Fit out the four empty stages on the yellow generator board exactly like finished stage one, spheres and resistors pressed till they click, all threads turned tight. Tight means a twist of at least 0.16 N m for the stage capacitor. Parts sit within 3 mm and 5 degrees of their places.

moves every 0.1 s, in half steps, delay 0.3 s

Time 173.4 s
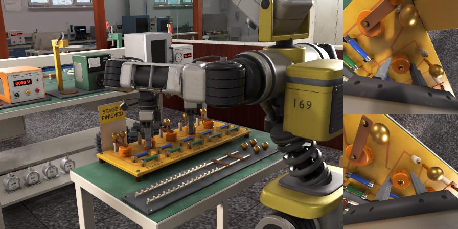C515 R517611591500600500491500600051e588563584 L478611555500600500496500600051e467537486

R500500500500380500500e503482507 L499500502500380500500
R500500500500378500500 L500498500500380500500
R500498500500378500500 L500498500502380501500
R500500500500382500500 L500500500500384500500
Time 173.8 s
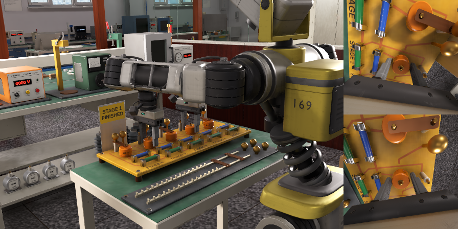C515 R517611591500600500424500565051e589560585 L478611555500600500427500569051e467536487

R500500500500394500500 L500500500500406500500
R500502500500410500500 L500500500500432500500
R500500500499446502500 L500500500500464500500
hold
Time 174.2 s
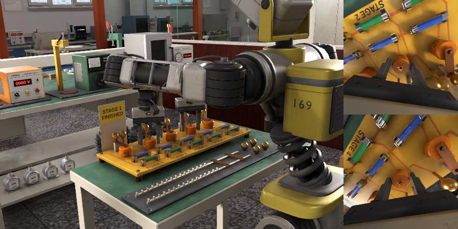C515 R517611591500600500404500473051e589557586 L478611555500600500402500479051e467535487

R500500500500498500500
R500500500
R500500500500506500489 L500500500500504500489
R500500500500536500500 L500500500500522500500
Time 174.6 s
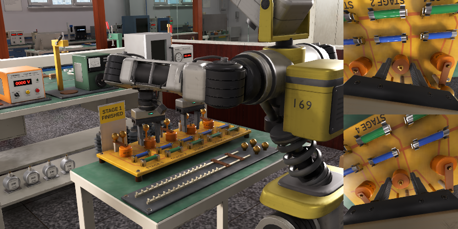C515 R517611591500600500418500443051e589556587 L478611555500600500409500458051e467534487

R500500500500572500500e500500500 L500500500500548500500
R500500500500598500500 L500500500500580500500
R500500500500612500495 L500500500500606500496
R500500500500620500500 L500500500500618500500
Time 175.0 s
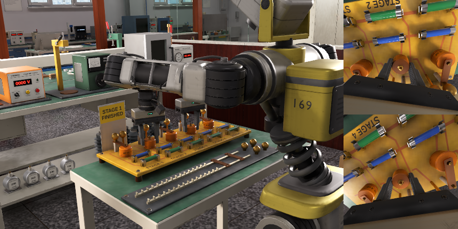C515 R517611591500600500409500458044e589557587 L478611555500600500405500468043e467535487

R500500500500622500500 L500500500500620500500
R500500500500620500500e499508497 L500500500500620500500e500500500
R500500500500620500500 L500500500500622500500
R500500500500620500500 L500500500500622500500
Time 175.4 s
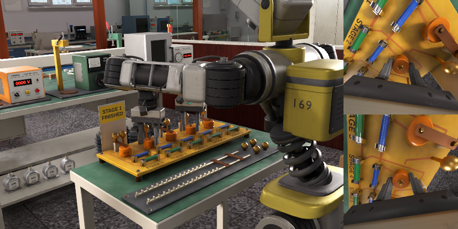C515 R517611591500600500408500539043e589559586 L478611555500600500410500543043e467536487

R500500500500622500500 L500500500500620500500
R500500500500622500500 L501500498500620500500
R500500500498620499500 L501500498500620500500
R500500500498620499500 L501500498500622500500
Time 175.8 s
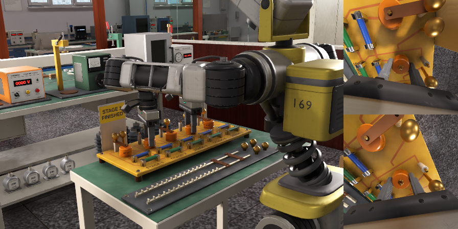C515 R517611591500600500472500596043e589561585 L478611555500600500477500597043e467537487

R500500500500620500500e497512493 L501500498500622500500
R500500500500620500500 L501500498500620500500
R500500500500618500500 L501500498500616500500
R500500500500608500500 L501500498500594500500
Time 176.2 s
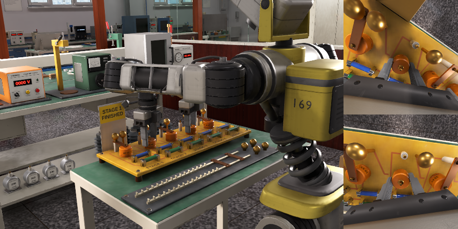C515 R517611591500600500556500583043e588565583 L478611555500600500561500579043e466538486

R500500500500590500500 L501500498500568500500
R500500500500554500500 L501500498500536500500
R500500500500520500500
L501500498500502500500
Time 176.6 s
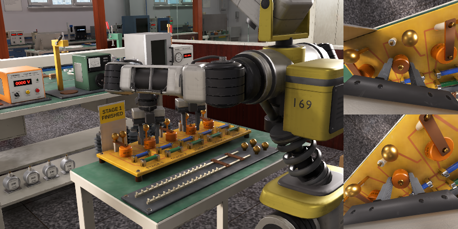C515 R517611591500600500599500515043e587568582 L478611555500600500599500516043e466539486

hold
hold
R500500500500464500510e503490507 L501500498500476500510e502492501
R500500500500426500508 L501500498500448500508
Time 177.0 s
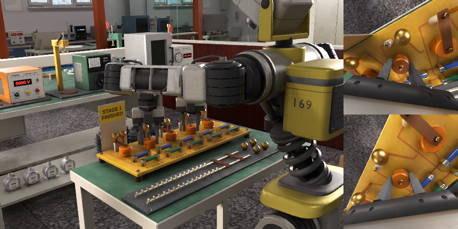C515 R517611591500600500600500499043e587569581 L478611555500600500600500505043e466539486

R500500500500400500500 L501500498500416500500
R500500500500386500500 L500500500500394500500
R500500500500380500500 L500500500500382500500
R500500500500380500500 L500500500500380500500
